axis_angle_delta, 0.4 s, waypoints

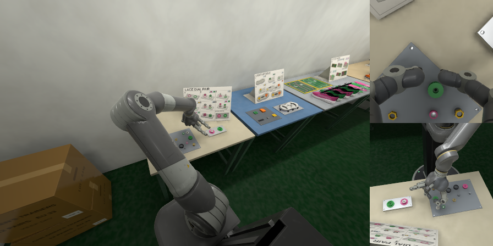R 561 -281 89, 18 -28 -94, -85 -53 0, 16, tips 0 -21 158, 30 125 157, 0 19 160, -30 125 157. Camera 11 115 776, 62 -37 -70, -51 -86 0

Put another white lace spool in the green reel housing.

position: 1.7 2.9 -3.6; rotation: 0.83 0.51 -0.21 16.5; thumb: 0.0 0.0 0.0; index: 0.0 0.0 0.0; middle: 0.0 0.0 0.0; ring: 0.0 0.0 0.0
